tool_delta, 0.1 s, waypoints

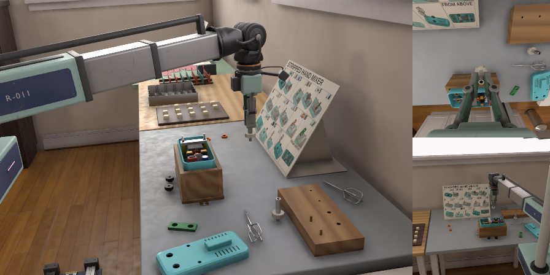R 100 371 1068, 0 100 -1, 15 -1 -99, 12. Base. Camera 562, -2 36 93, 100 5 0

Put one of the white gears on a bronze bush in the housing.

R420440488501500500496 B500500500
